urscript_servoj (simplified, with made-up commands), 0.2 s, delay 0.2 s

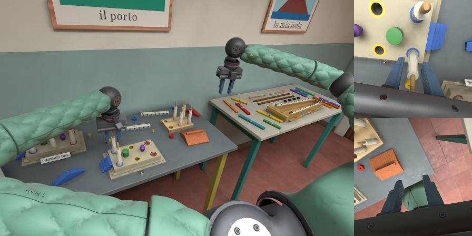R joints 102 32 -85 99 -79 99 -112, 761 -54 269, 0 0 -100, 0 -100 0, 36. L joints 116 77 -118 117 93 -85 49, 634 485 93, 0 0 -100, -17 98 0, 32. Torso joints 470. Camera -58 411 651, 82 -23 -53, -21 -97 9
right: servoj([1.7720, 0.5625, -1.4814, 1.7314, -1.3735, 1.7358, -1.9485])
right: rq_move(171)
left: servoj([2.0299, 1.3515, -2.0614, 2.0498, 1.6289, -1.4811, 0.8473])
left: rq_move(180)
set_torso([0.470])

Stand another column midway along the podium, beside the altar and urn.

right: servoj([1.7761, 0.5316, -1.4761, 1.7037, -1.3764, 1.7371, -1.9620])
left: servoj([2.0440, 1.3528, -2.0395, 2.0499, 1.6468, -1.5119, 0.8466])
